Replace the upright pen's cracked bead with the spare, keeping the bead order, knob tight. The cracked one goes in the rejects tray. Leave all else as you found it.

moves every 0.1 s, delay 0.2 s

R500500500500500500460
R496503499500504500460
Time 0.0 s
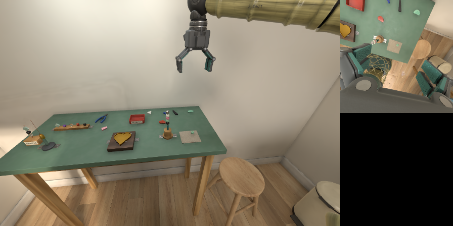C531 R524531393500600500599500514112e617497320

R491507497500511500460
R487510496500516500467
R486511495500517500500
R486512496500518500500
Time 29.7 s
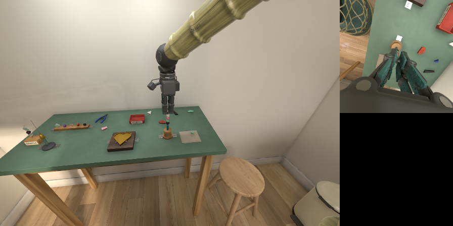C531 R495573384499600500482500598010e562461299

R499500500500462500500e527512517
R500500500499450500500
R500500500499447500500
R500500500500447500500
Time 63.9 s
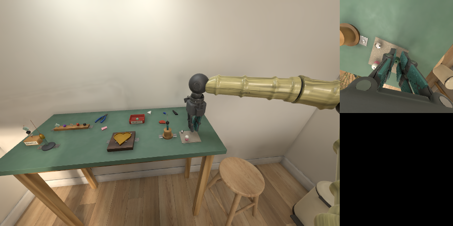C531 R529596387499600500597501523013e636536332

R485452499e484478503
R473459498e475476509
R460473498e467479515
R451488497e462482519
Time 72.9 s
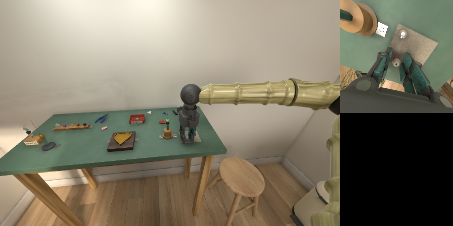C531 R520608374500600500597500523015e633538336

hold
hold
R500491500
R500480500
R500467500
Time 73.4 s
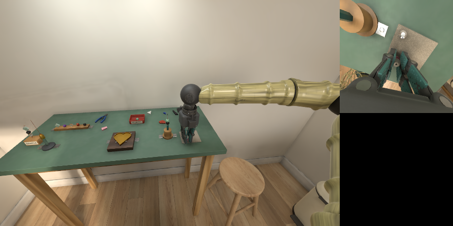C531 R520607374500600500597500523013e633538336

R499458500
R499453500
R498452500
R493453503e490483499
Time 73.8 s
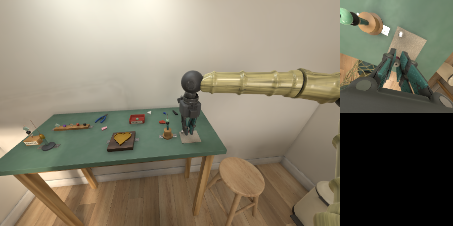C531 R520590374500600500597500523013e633531333

R485457507
R473468512
R463480516
R459493518
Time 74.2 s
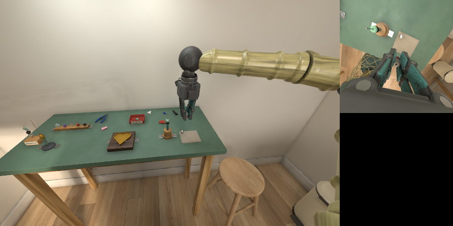C531 R513572377500600499597500523013e625523334

R461502518
R471504514
R480503509
R490502503
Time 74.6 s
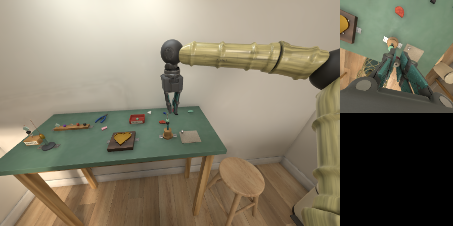C531 R498570385500600499597500523013e610519343

R497501501501501500500
hold
hold
hold
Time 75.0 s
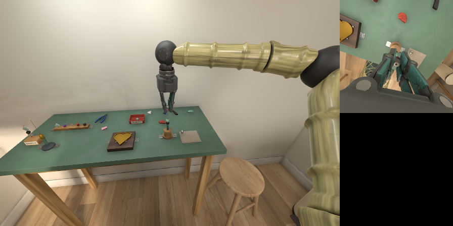C531 R495571386500600500598500522013e608518344

R500500498
R500501495
R500502494
R500502495
R500503497
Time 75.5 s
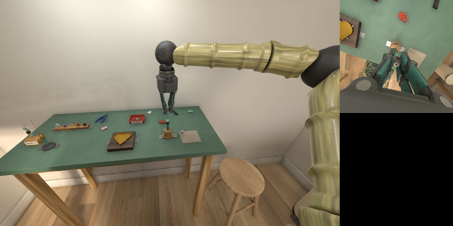C531 R495571384500600500598500522013e608518343

R500504499
R499505500
R499505500
R500505500
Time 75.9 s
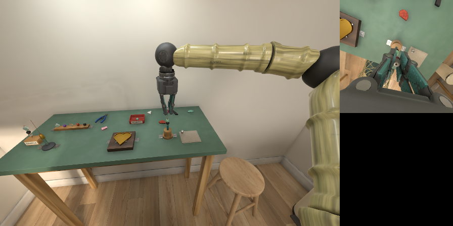C531 R495573383500600500598500522013e609519344

R500505500
R500505500
R500505500
R500505499
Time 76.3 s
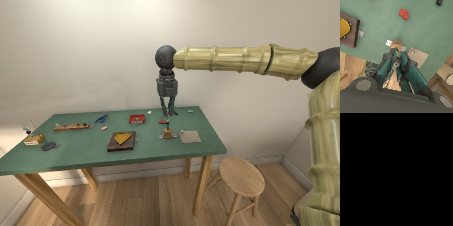C531 R495575383500600500598500522013e609520344

R500505499
R499505500
R499506500
R500506500
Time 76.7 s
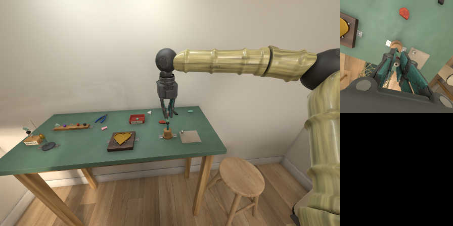C531 R495577383500600500598500522013e609521344

R500505499
R500505499
R500505500
R500505500
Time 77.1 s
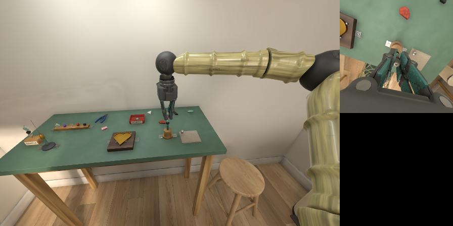C531 R495580383500600500598500522013e609522345

R499505500
R500500500
R500500500
hold
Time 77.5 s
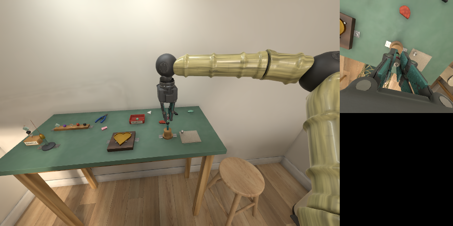C531 R495581383500600500598500522013e609522345

hold
hold
hold
R500500500500500500516
R499500500
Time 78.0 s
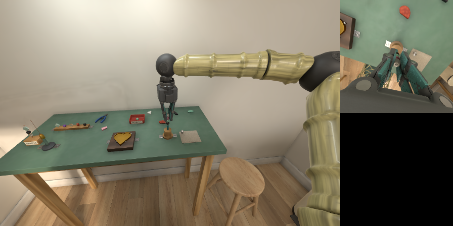C531 R496581383500600500598500522013e609522345

hold
hold
hold
R500493500
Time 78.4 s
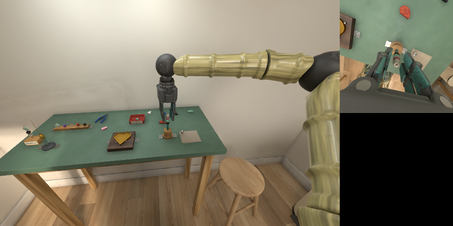C531 R495581383500600500598500522029e609522345

R500483500
R500476499
R500474499
R504478501
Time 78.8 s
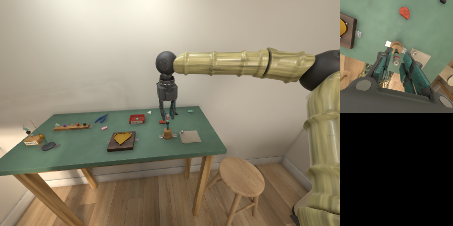C531 R495577383500600500598500522029e609520344

R509484503
R517491504
R525497506
R533507507
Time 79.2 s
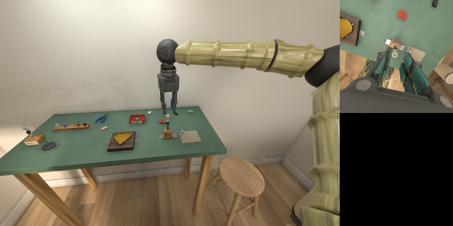C531 R498568384500600500598500522029e612518341

R538518509
R530532508
R516544504
R504549501
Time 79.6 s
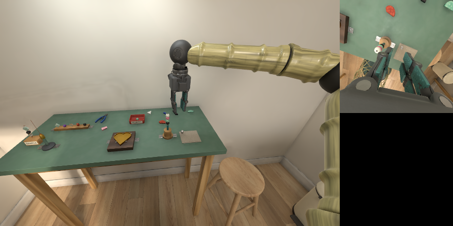C531 R513573388500600500598500522029e623524338

R501549500
R500541499
R500529499
R499516499
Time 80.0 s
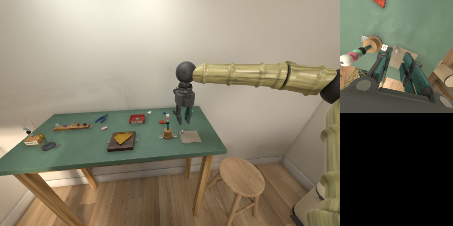C531 R515594388500600500598500522029e625532340

hold
hold
R500501500
R500507500
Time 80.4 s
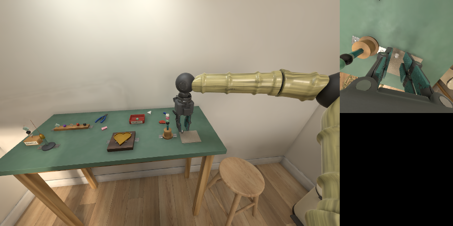C531 R515600388500600500598500522029e625534340

R499513500
R499515501
R500513500
R500507499
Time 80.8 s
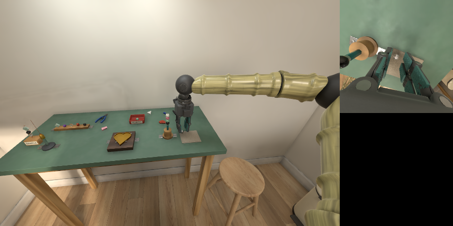C531 R515604388500600500598500522029e625535341

Re502505501
hold
R500500500500499500477
hold
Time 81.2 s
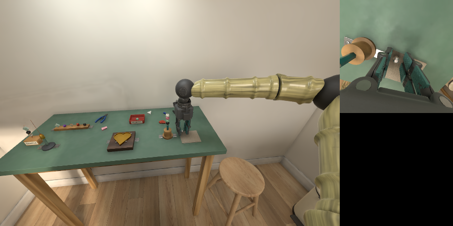C531 R515607388500600500598500522029e626537342

hold
hold
hold
hold
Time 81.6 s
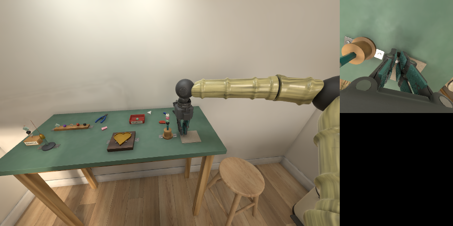C531 R515607388500600500597500523010e626537342

hold
R499500500500500500504
hold
hold
hold
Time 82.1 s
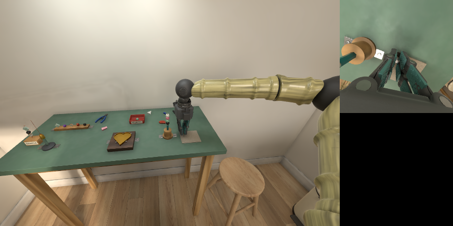C531 R515607388500600500597500523010e625537342

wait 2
R500490500
R500480500500499500500
R500468500500493500500
R499460500500487500500
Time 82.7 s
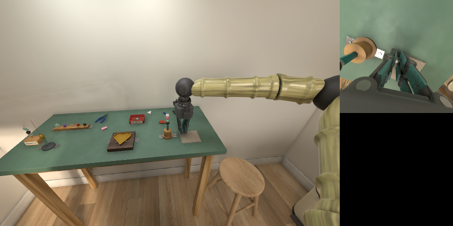C531 R515603388500600500597500523010e625536341

R499456500500484500500
R499455499500483500500
R498454500500483500500
R494456500500483499500
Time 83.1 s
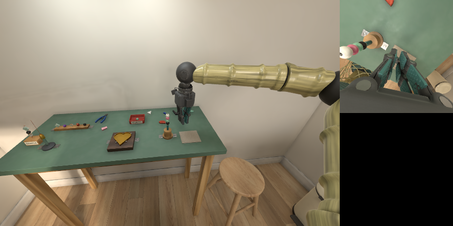C531 R515585388500600500590500544010e625530339

R482465497500483499500
R469476495500483500500
R462490495500484500500
R462500494500484500500
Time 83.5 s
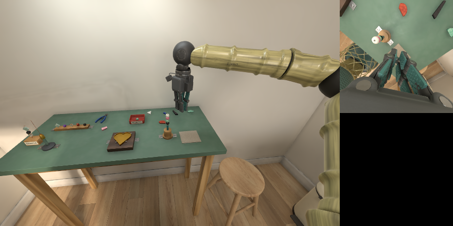C531 R508569387500600500575500566010e618524340

R471504495500483500500
R481503497500484500500
R491502499500491501500
hold
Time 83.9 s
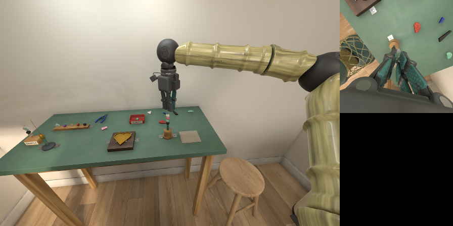C531 R495570385500600500557500582010e608523346

R500500499
R500499499500500500500
hold
R500501499
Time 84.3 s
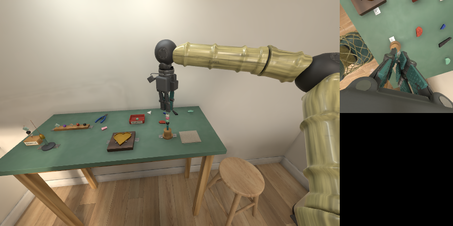C531 R495570385500600500555500583010e608523346

R501502497
R502502495
R502502495
R501503497
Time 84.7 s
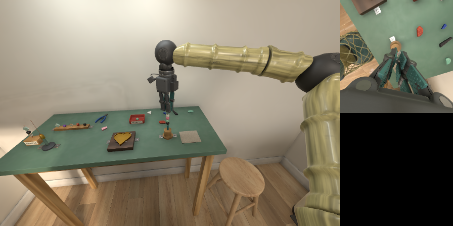C531 R495571384500600500555500583010e609523346

R500504499
R499504500
R499504500
R500504500
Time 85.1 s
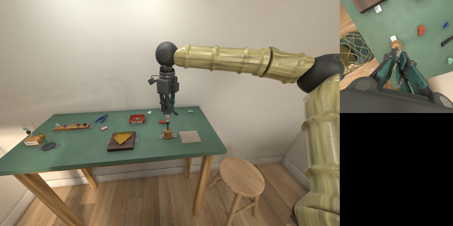C531 R496572383500600500555500583010e610524346

R500503500
R500500500
hold
hold
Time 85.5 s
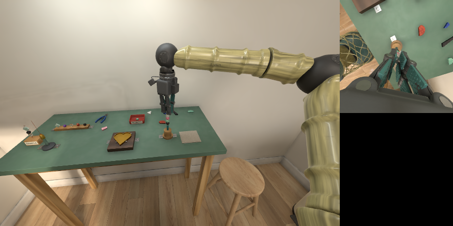C531 R495573383500600500555500583010e610524346

hold
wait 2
R500500500500521500500
R500500500500543500500
R500500499500552500500
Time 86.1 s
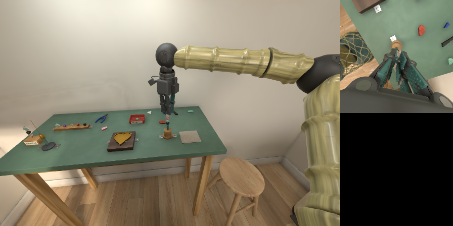C531 R496573383499600500565500576010e610523345

R500500499500552499500
R500500500500552499500
R500500500500552500500
R500500500500552500500
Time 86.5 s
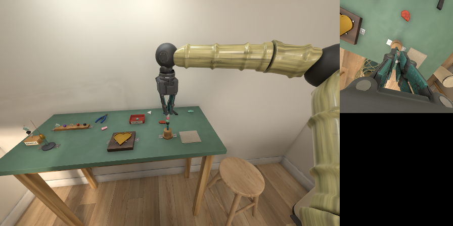C531 R496573383500600500600500509010e608515342

R500500500500552500500
R500500500500552500500
R500500500500552500500
R500500500500552499500
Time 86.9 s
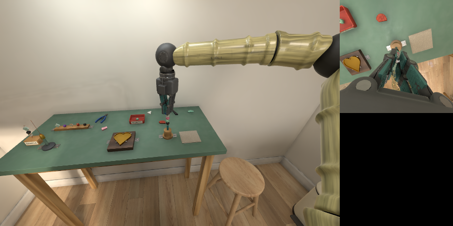C531 R496573383500600500577500436010e606507337

R500500500500551499500
R499500500500551499500
R500500500500552500500
R500500500501552500500
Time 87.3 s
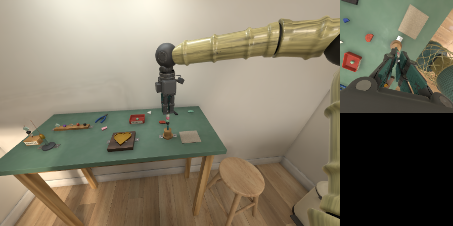C531 R495573383500600500510500400010e602498332

R500500499501552499500
R500500499500552499500e482473481
R500500500500552499500
R500500500500552500500
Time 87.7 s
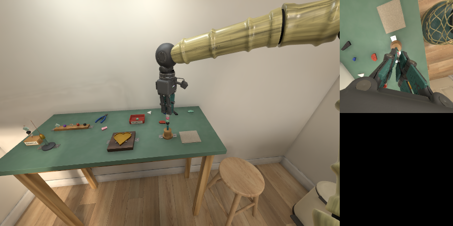C531 R495573383500600500437500423010e597488324

R500500500500552500500
R500500500500552499500
R500500500500552499500e470473476
R500500500501551499500
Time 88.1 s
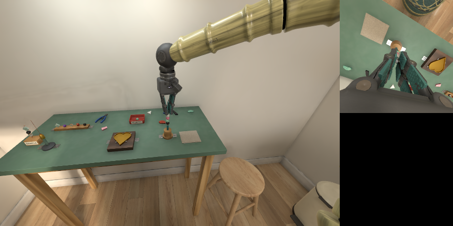C531 R495573383499600499400499490010e587477316

R500500499501552499500
R500500500500552499500
R500500500500552499500
R500500500500551499500e459480475
